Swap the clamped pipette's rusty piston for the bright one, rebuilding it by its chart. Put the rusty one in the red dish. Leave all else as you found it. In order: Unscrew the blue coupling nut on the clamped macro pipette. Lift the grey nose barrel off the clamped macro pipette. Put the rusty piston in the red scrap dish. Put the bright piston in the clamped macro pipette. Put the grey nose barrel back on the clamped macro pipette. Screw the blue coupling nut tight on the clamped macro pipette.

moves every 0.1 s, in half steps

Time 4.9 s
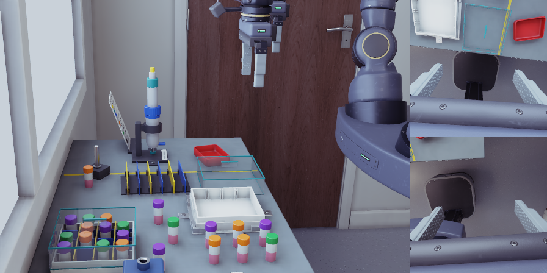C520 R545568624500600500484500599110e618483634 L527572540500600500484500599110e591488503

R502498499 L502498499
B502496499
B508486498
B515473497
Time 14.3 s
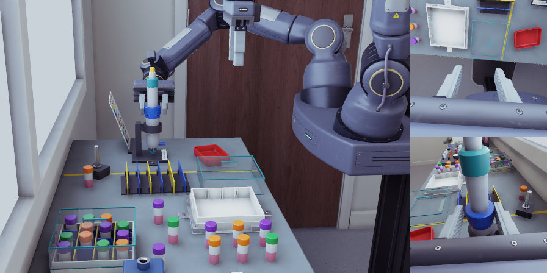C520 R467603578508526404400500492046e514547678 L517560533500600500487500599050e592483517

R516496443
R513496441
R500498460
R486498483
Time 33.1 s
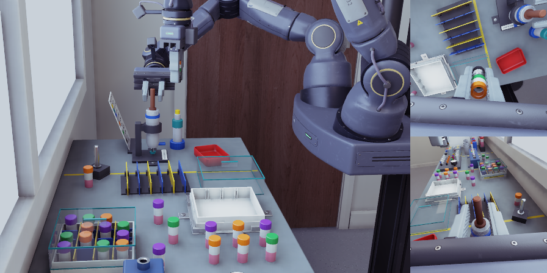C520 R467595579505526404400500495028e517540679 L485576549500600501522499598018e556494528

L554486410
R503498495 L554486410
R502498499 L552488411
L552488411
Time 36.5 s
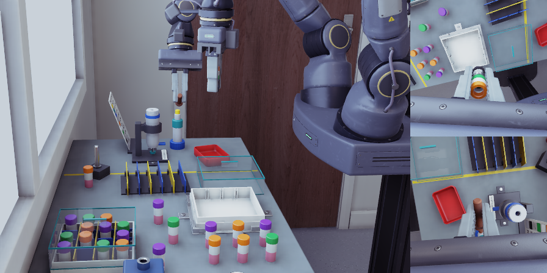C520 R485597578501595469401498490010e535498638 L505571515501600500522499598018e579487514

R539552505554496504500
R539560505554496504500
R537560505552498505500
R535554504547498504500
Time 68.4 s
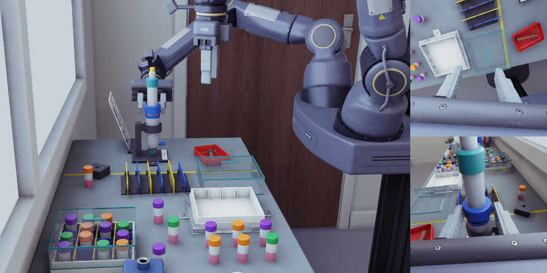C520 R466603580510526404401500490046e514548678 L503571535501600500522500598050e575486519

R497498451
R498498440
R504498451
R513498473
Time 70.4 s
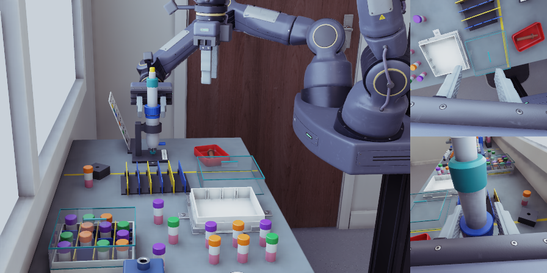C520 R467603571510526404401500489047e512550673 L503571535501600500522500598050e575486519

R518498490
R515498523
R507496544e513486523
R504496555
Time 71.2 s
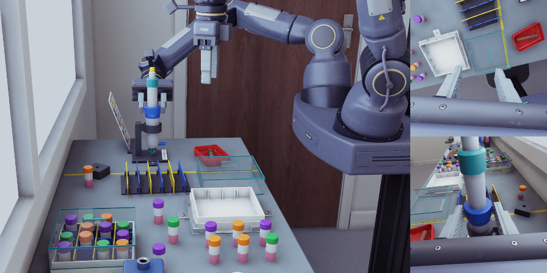C520 R466603580510526404401500490046e514548678 L503571535501600500522500598050e575486519

R496500453
R499500442
R500500446
R508500466
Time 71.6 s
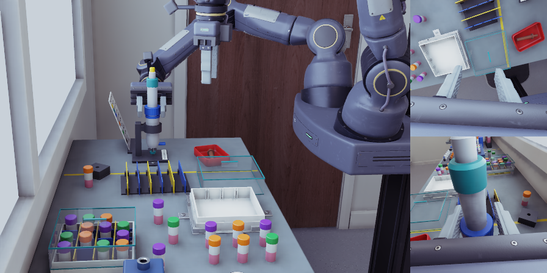C520 R467603571510526404401500489047e512549672 L503571535501600500522500598050e575487519

R518498490
R516498518
R507498544
R504498560
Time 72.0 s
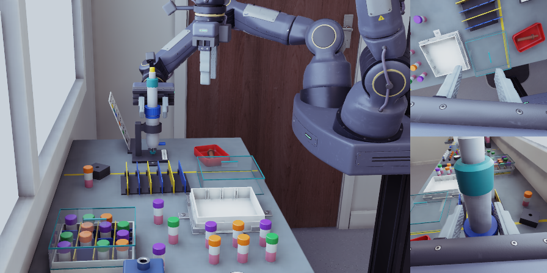C520 R468603572509526404400500490047e513548675 L502572535501600500521499598050e575487519

R502498560
R499498538
R495500516
R496500501
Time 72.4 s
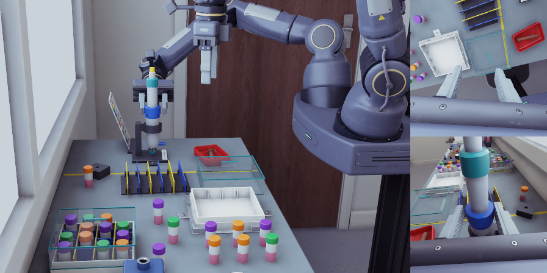C520 R467603579510526404401500490046e514548678 L503571535501600500522500598050e575486519

hold
R501498498
hold
hold
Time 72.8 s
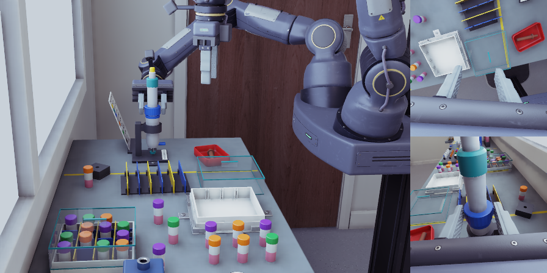C520 R467603579509526404400500490046e514548678 L503571535501600500522500598050e575487519

hold
R502498499
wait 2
R502498499500500500460
R502498499500500500460
R502498499500500500460
hold
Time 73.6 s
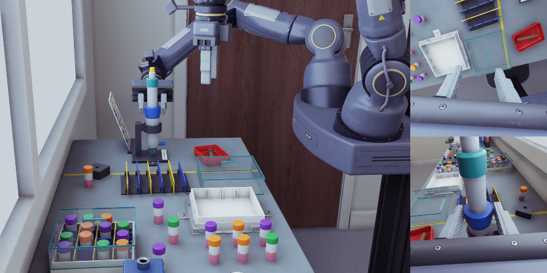C520 R467603579509526404400500490043e514548678 L503571535501600500522500598050e575487519

R502498499500500500460
R500498500500500500490
R500498500500506500490
R500498500501514502490
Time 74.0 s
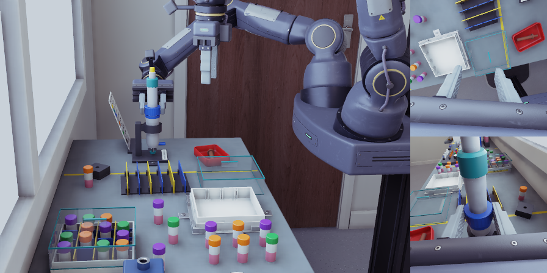C520 R467603579508526404400500492041e514548678 L503571535501600500522500598050e575487519

R500498500500520500500
R498498501500528500500
R498498501500530500500
R499498502500526500500
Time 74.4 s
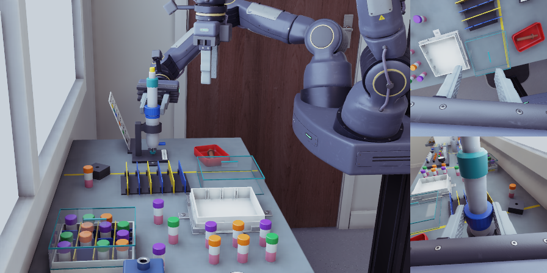C520 R466603578491526404400500509041e517547683 L503571535501600500522500598050e575487519

R499498502500518500500
R500498500500510500500
hold
hold
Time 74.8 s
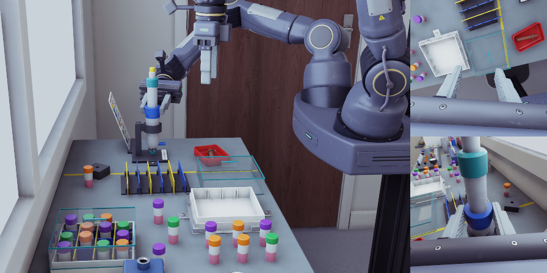C520 R466603579486526405401500514040e519548686 L503571535501600500522500598050e575487519

R500498500500508500500
R500498500500514500500
R499498498500518500500
R499498498500520500500
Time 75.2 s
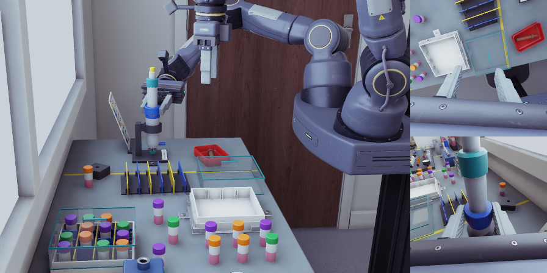C520 R466603579478526406403500522040e520550689 L503571535501600500522500598050e575487519

R498498499500522500500
R498498499501522502500
hold
hold
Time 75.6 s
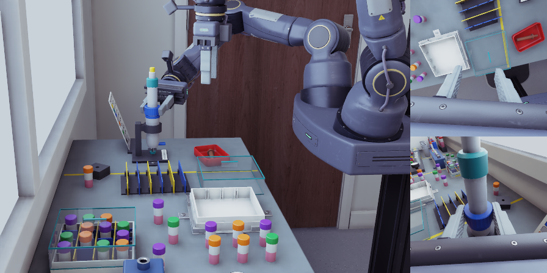C520 R466603579470527408405500531040e522554692 L503571535501600500522500598050e575487519

R501498502498506501500
hold
hold
R501498502500506500512
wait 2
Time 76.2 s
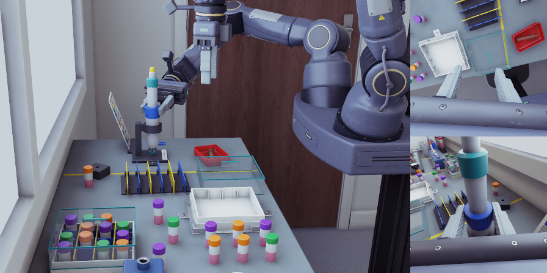C520 R466603579470526408405500531040e522555692 L503571535501600500522500598050e575487519

hold
hold
R502498499
R502500499
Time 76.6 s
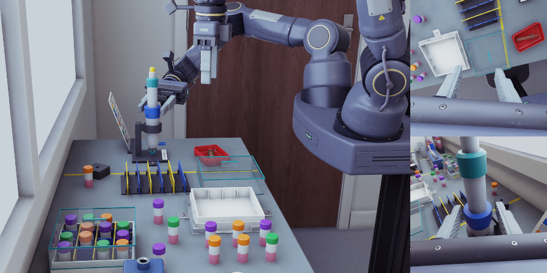C520 R466603579468526409406500533052e522556693 L503571535501600500522500598050e575487519

R505498511
R512496526
R518490547
R524484564e538462536
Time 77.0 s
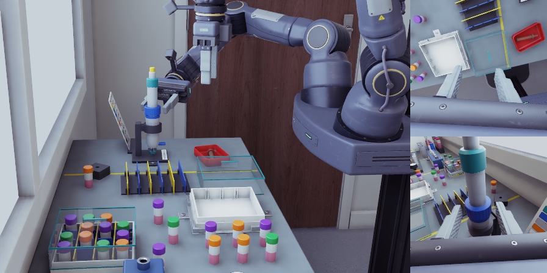C520 R467602584468526409406500533052e526555697 L503571535501600500522500598050e575487519

R529472575
R529464575
R528458571
R523456562
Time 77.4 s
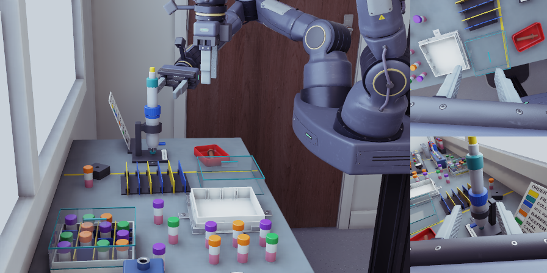C520 R473596600467526409406500534052e537543705 L503571535501600500522500598050e575486519

R518466545
R513476529
R508488512
hold
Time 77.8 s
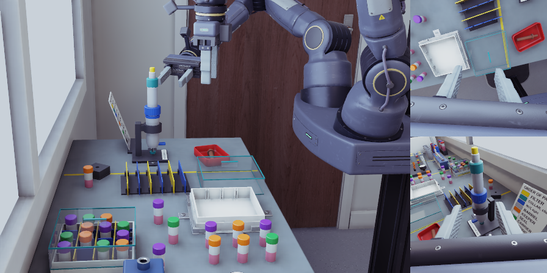C520 R476590607468526409406500534052e543536708 L503571535501600500522500598050e575486519

R502498499
hold
hold
hold
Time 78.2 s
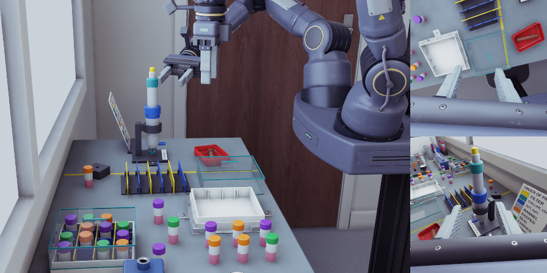C520 R476590607468526409406500533052e544536708 L503571535501600500522500598050e575486519

hold
hold
hold
hold
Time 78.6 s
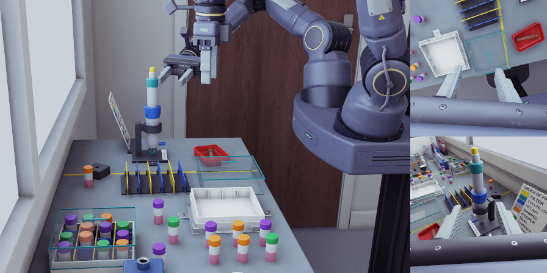C520 R476590607468526409406500533052e544536708 L503571535501600500522500598050e575486519

done
